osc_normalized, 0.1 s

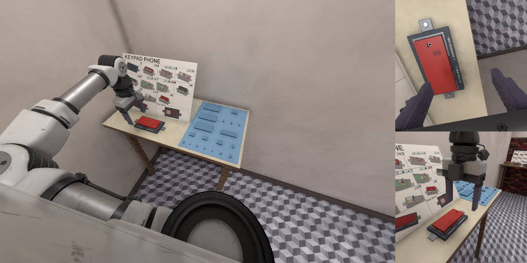R 600 410 111, 0 1 -100, -100 8 0, 80. Camera 244 20 531, 62 17 -77, 27 -96 0

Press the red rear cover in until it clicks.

done
